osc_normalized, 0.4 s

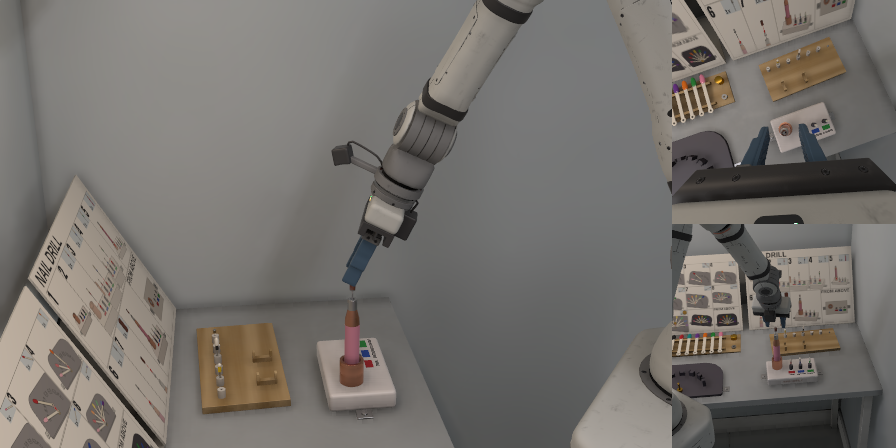R 552 -22 212, 38 17 -91, 42 -91 0, 40. Camera -39 972 724, 49 -79 -36, -85 -53 0

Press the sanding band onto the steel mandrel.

[-0.286, -0.134, 0.275, 0.000, 0.000, 0.000, 0.27]
